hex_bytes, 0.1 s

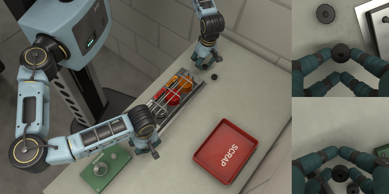R -46 884 306, 0 100 0, -89 0 -46, 0, tips 19 -10 128, 19 5 126, -19 18 131, -19 -19 131. L 194 883 665, -1 100 0, -89 -1 -45, 20, tips 19 19 131, 19 -18 131, -19 -6 128, -19 6 128. Base. Camera 927, -5 87 50, 100 5 0

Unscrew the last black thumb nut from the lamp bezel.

7FF7FD83D8067F67FCFEB8008008008008008008008008008008008008057FE83C8088067FFF3D8008008008007E880680080080080080D804800800800
